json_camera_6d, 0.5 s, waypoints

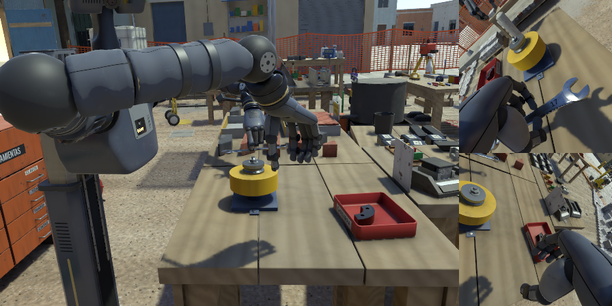R 110 12 712, 4 96 28, 70 -23 67, 52, tips 15 13 124, 21 80 125, 4 80 125, -13 81 122, -28 83 109. L 72 -5 1182, 5 97 23, -7 -23 97, 5, tips 18 -32 107, 19 -60 108, 7 -44 63, -10 -41 57, -22 -41 51. Base. Camera 415, -5 -96 -29
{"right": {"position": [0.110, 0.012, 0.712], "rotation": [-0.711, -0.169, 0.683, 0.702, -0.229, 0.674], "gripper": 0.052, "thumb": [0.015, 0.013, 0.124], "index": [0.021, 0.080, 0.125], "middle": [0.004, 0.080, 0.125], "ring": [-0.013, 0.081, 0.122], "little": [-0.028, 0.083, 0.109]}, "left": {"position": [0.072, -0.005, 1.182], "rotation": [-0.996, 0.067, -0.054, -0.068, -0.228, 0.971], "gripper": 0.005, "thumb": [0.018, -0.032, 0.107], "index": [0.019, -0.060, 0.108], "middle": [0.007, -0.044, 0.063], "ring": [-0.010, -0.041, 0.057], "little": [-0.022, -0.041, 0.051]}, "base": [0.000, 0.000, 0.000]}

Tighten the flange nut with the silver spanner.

{"right": {"position": [0.133, -0.011, 0.790], "rotation": [-0.945, -0.055, 0.323, 0.325, -0.288, 0.901], "gripper": 0.052, "thumb": [0.015, 0.013, 0.124], "index": [0.020, 0.080, 0.125], "middle": [0.004, 0.080, 0.125], "ring": [-0.013, 0.081, 0.122], "little": [-0.027, 0.082, 0.109]}, "left": {"position": [0.071, -0.072, 1.142], "rotation": [-0.968, 0.110, -0.227, -0.246, -0.214, 0.945], "gripper": 0.000, "thumb": [0.018, -0.037, 0.103], "index": [0.020, -0.052, 0.103], "middle": [0.007, -0.044, 0.063], "ring": [-0.010, -0.042, 0.056], "little": [-0.021, -0.041, 0.051]}, "base": [0.000, 0.000, 0.000]}
